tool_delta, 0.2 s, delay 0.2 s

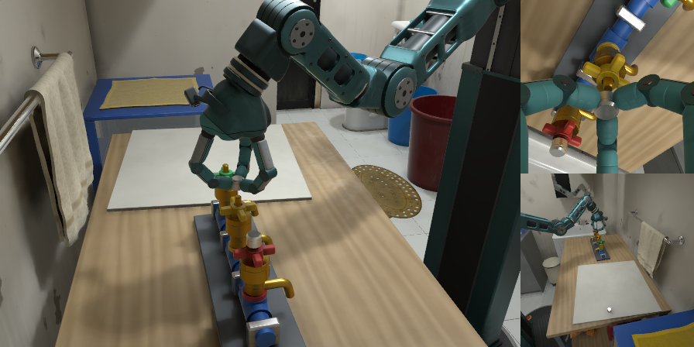R -33 339 609, 0 100 0, 95 0 31, 15, tips 0 -16 135, 13 7 136, -14 8 136. Base. Camera 504, 0 46 89, 100 0 0

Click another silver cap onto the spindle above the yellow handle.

R503501514500500500497t500523479i471482465m529482466 B500500500
